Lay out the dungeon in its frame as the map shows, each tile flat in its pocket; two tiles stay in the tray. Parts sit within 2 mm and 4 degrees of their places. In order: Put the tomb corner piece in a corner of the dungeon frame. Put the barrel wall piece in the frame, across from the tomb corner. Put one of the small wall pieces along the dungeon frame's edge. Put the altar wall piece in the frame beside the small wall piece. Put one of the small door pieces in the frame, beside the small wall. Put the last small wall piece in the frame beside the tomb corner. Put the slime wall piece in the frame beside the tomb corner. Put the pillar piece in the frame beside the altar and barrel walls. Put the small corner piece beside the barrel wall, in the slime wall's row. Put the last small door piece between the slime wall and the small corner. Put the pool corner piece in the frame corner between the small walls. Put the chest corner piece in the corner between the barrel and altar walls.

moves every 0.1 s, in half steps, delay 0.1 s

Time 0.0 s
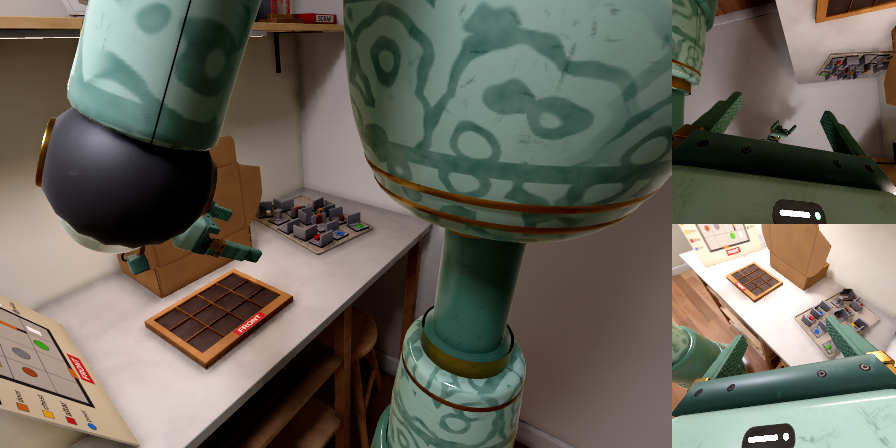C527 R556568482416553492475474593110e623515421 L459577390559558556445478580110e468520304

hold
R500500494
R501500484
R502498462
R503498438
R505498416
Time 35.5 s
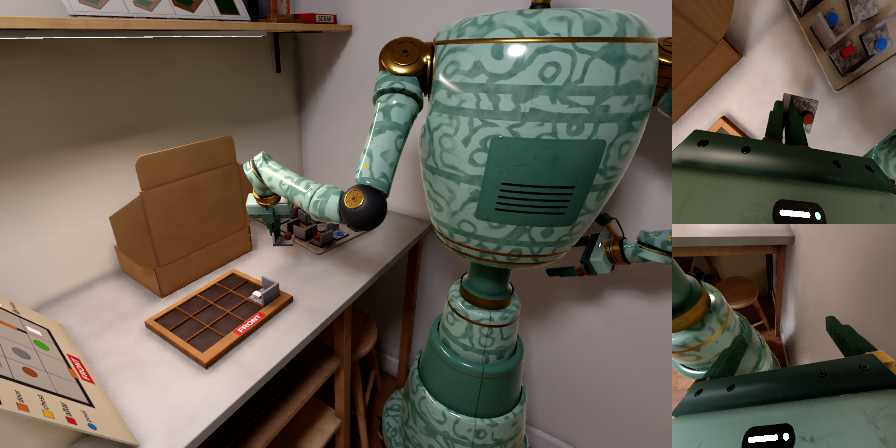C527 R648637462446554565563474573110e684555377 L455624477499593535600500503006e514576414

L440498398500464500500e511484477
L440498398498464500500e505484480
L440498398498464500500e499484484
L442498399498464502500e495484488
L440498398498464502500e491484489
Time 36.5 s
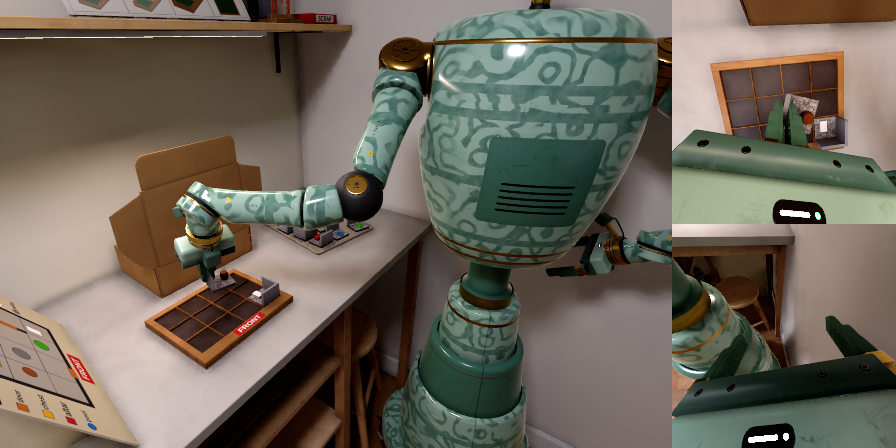C527 R648637462446554565563474573110e684555377 L425624425479593529579499561006e510568408

L451508415498466500500
L458508430498468500500
L471506452496476500500
L483502473498484502500
hold
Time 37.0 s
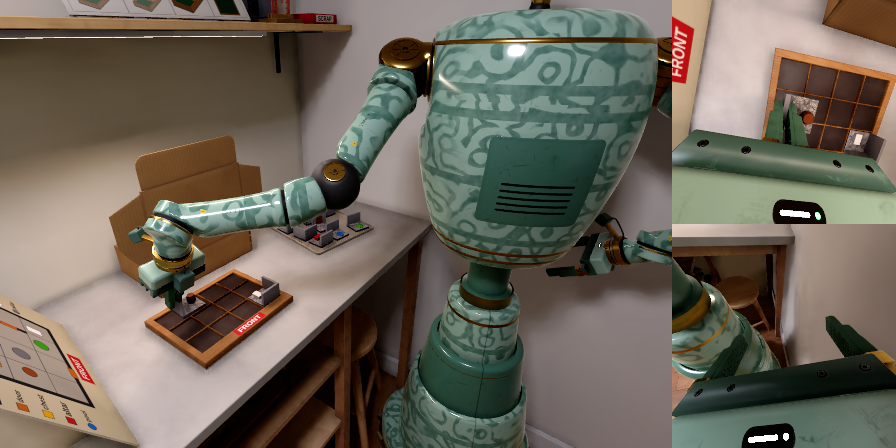C527 R648637462446554565563474573110e684555377 L414626406472594521560500580006e500562409

L498500498500498500500
hold
L500500502
hold
hold
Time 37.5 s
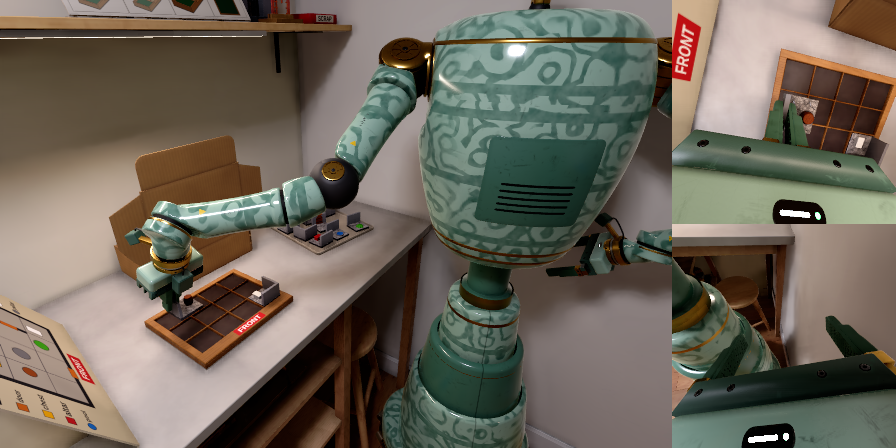C527 R648637462446554565563474573110e684555377 L414626406472594521559500581006e499562410

hold
L498504502
L496508502500498502500
L494518502
L496528500498498502500
L498534500
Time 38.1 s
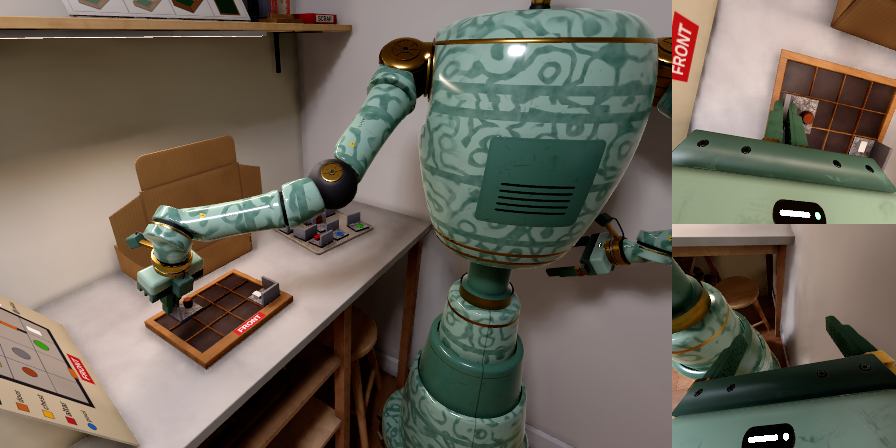C527 R648637462446554565563474573110e684555377 L413629406471593521558500581006e499563411

L500536500
L500534500
L500530500
L500526500
L502522500
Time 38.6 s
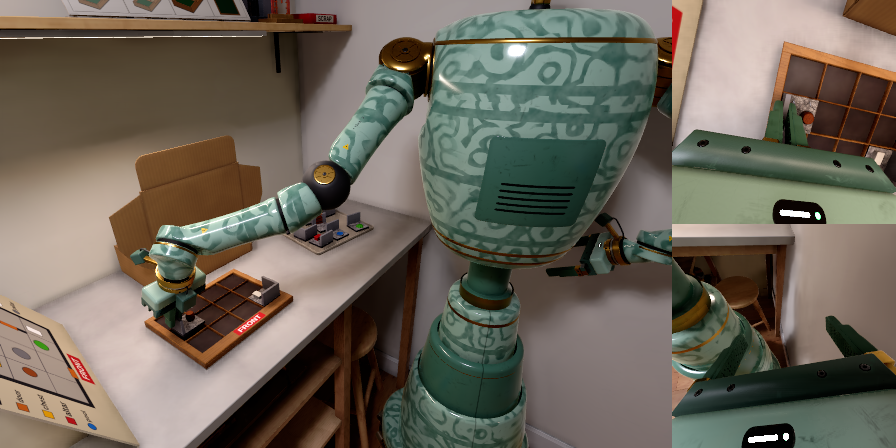C527 R648637462446554565563474573110e684555377 L413638406471593520558501581006e496565415

L500512500
L500506500
L500502500
hold
hold
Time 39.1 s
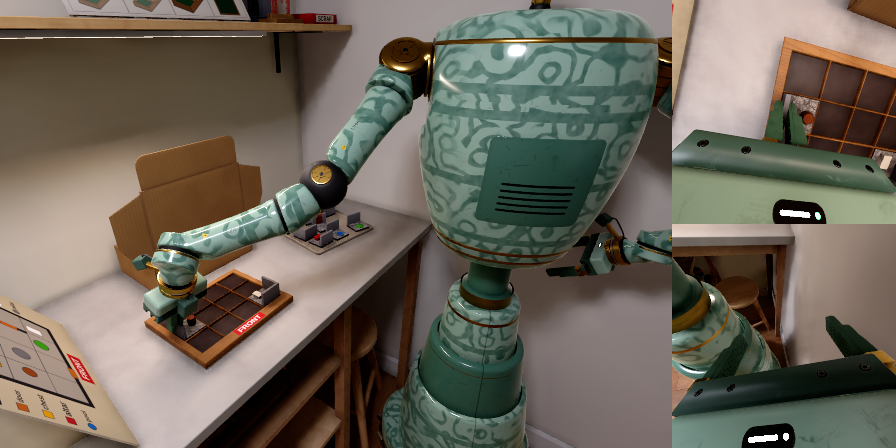C527 R648637462446554565563474573110e684555377 L413641406471593520558501581006e494565417

L500502500500500500511
hold
hold
hold
hold
hold
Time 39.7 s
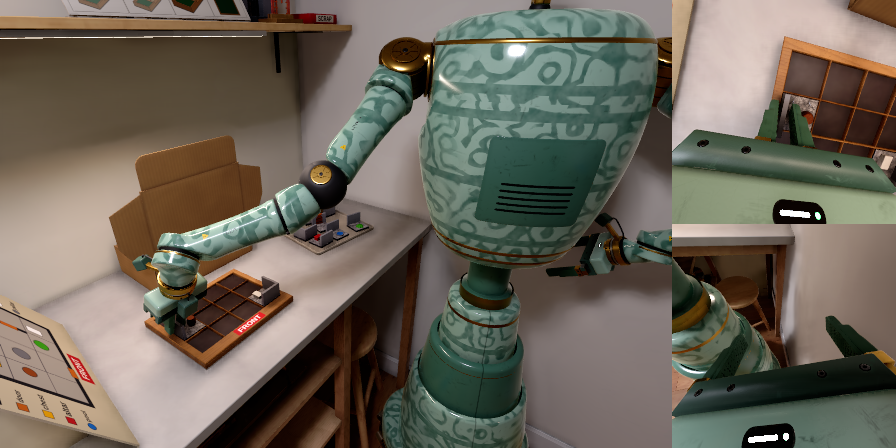C527 R648637462446554565563474573110e684555377 L413641406471593520558501581017e494565417

L500492500
L500484500
L500470500
L502458502e519500483
L507454510500496498500
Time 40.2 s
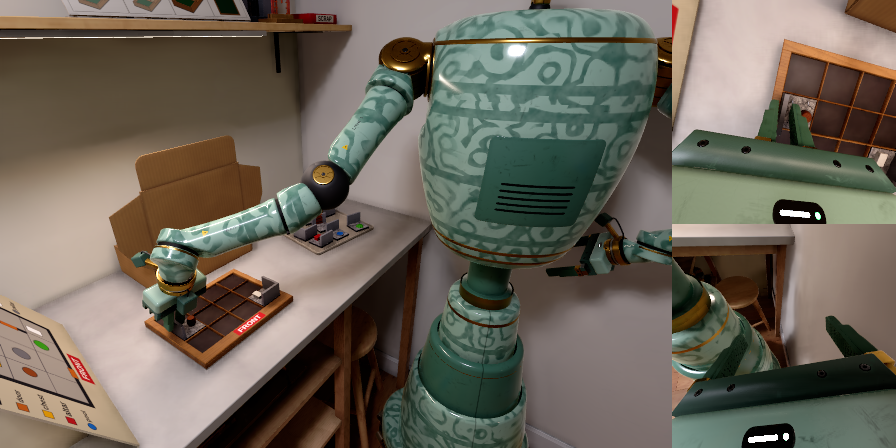C527 R648637462446554565563474573110e684555377 L413638406471593520558501581017e496565415

L519462519502490496500
L536474538502484492500
L553486555503480490500
L566496572505476490500
L574500582505474490500e566528494
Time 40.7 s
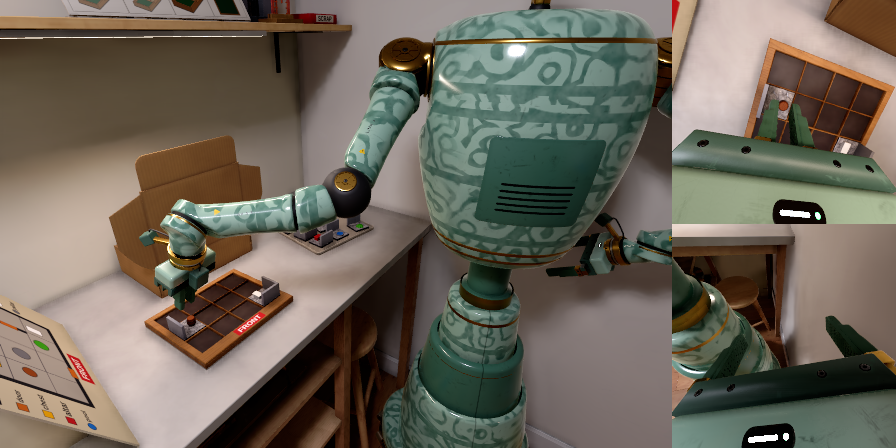C527 R648637462446554565563474573110e684555377 L420629414473595518549498587017e507567409

L575502586505474490500e560528501
L573502586505476488500e552524505
L571504586505476488500e542522508
L569504588503474488500e537522512
L563502588503474490500e529524518
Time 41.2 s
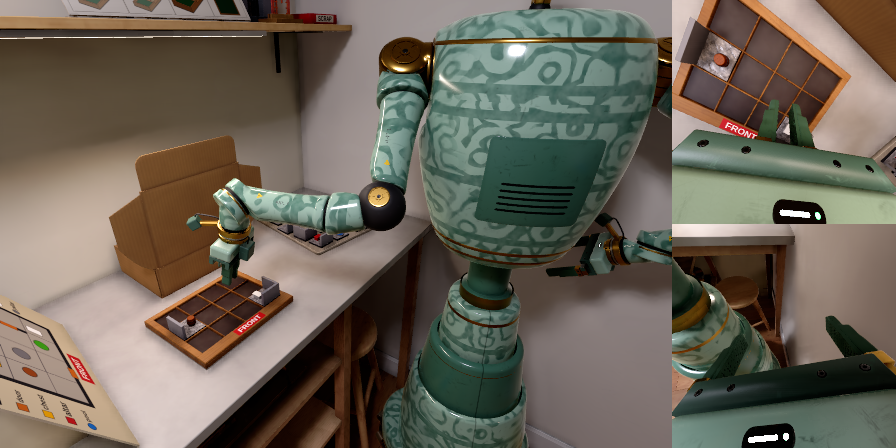C527 R648637462446554565563474573110e684555377 L439629435477596515527492596017e522574409

L559502587503474490500e521524523
L555504587503474490500e514526529
L551502587503474490500e506528532
L545502587503474490500e500530538
L539500586501474490500e494530544
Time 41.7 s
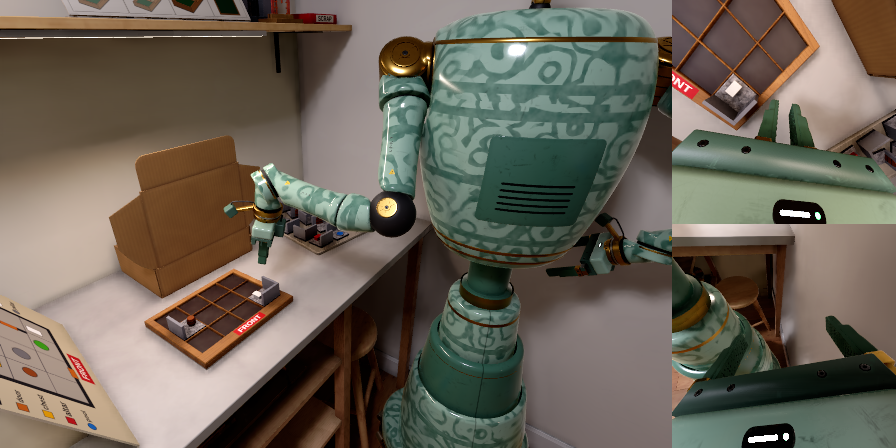C527 R648637462446554565563474573110e684556377 L456630460483598511500489599017e528582417

L533500586501474490500
L531502588500474492500
L525502586500474492500
L521500587500474492500
L515500587498474492500
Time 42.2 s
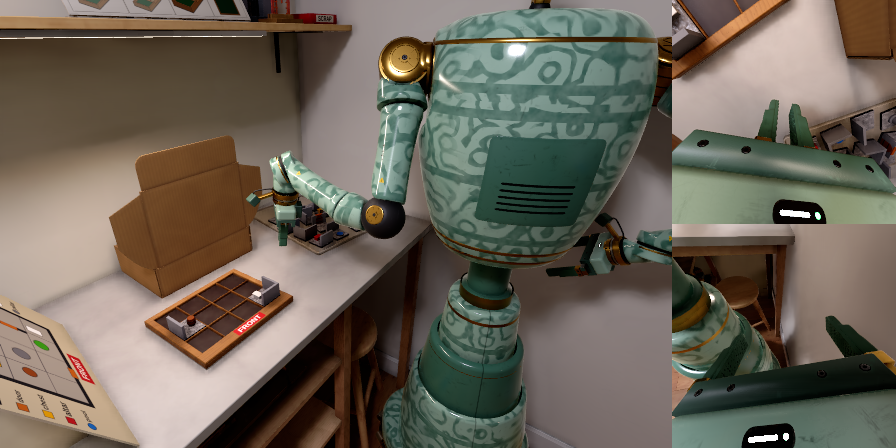C527 R648637462446554565563474573110e684555377 L464630480488599508478489597017e525588429

L513502587498472492500
L509502587498472492500
L505500588498474494500
L499502588498474494500
L497504586498474494500
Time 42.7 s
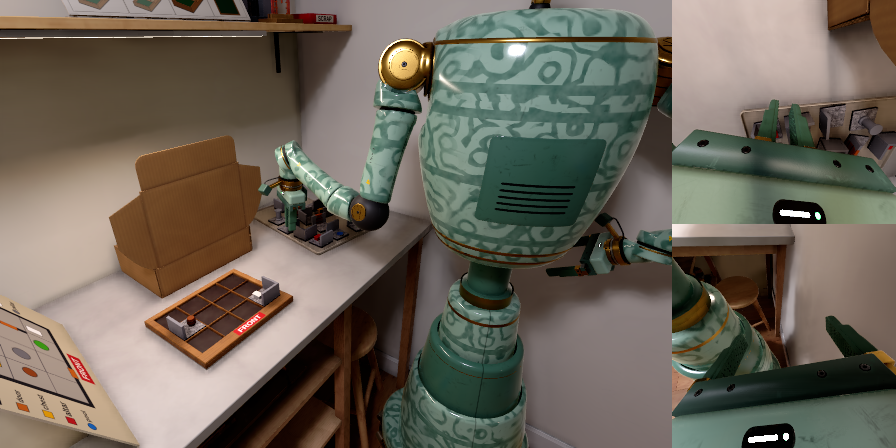C527 R648637463446554565563474573110e684555377 L467630503493600504454493589017e520594451

L497506584498474494500
L498508578498474494500
L496508566498474496500
L497506552498478496500
L498504534498484498500
